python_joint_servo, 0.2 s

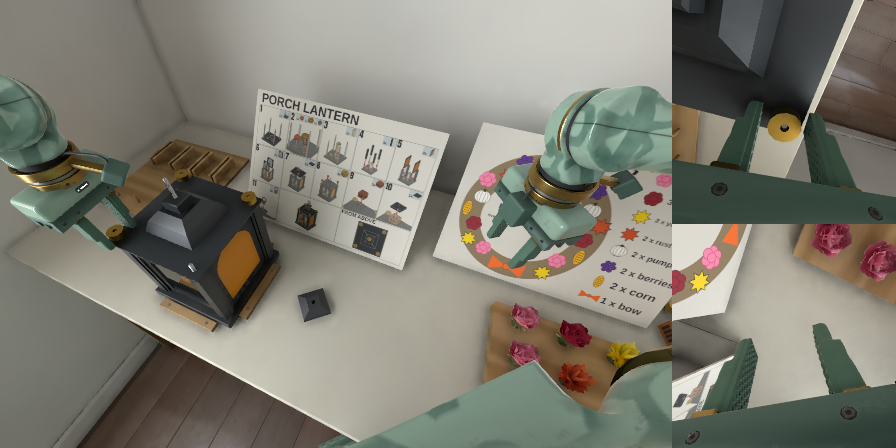R joints 94 94 -90 140 119 -104 -4, 300 -370 201, 0 0 -100, -99 12 0, 48. L joints 108 37 -107 88 127 -94 128, 542 206 205, 0 -1 -100, -77 64 -1, 36. Torso joints 309. Base. Head -20 51. Camera 149 -27 579, 59 -22 -78, -35 -94 0
right.servo_j([1.637, 1.646, -1.576, 2.441, 2.081, -1.823, -0.078])
right.gripper.move(0.048)
left.servo_j([1.879, 0.638, -1.866, 1.539, 2.209, -1.642, 2.242])
left.gripper.move(0.036)
torso.move(0.309)
base.move(0.000, 0.000, 0.000)
head.move(-0.357, 0.890)

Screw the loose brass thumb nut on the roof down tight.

left.servo_j([1.877, 0.636, -1.866, 1.535, 2.209, -1.642, 2.240])
left.gripper.move(0.019)
head.move(-0.356, 0.890)
